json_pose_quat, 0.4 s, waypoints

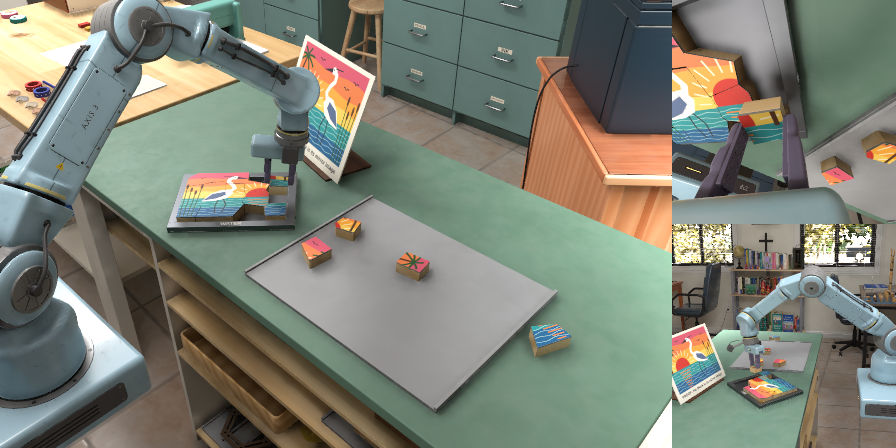R 631 45 75, -9 9 -99, 70 -70 -12, 36. Base. Camera -91 -781 754, 58 56 -59, 69 -73 -1
{"arm": {"position": [0.631, 0.045, 0.075], "rotation": [0.057, -0.923, -0.380, 0.023], "gripper": 0.036}, "base": [0.000, 0.000, 0.000]}

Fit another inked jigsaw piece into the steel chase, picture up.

{"arm": {"position": [0.632, 0.045, 0.070], "rotation": [0.058, -0.922, -0.381, 0.023], "gripper": 0.027}}
